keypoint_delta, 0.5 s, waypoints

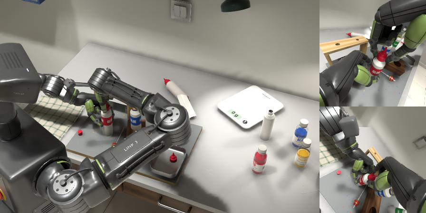R -189 1038 1147, 1 100 0, 0 0 100, 10, tips 16 29 124, 15 63 125, 6 44 66, -9 41 58, -21 40 52. L -191 1112 1150, 50 64 -58, -76 0 -65, 19, tips 15 -23 124, 15 -69 125, 7 -45 63, -10 -43 56, -22 -42 51. Base. Camera 1187, 0 67 74, 100 0 0

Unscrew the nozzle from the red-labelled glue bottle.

R500499499515500517484500484t501517495i503484494m500501497r499501499l500501499 L500500500511500510488500490t500481495i502518495m500500500r500501500l500500500
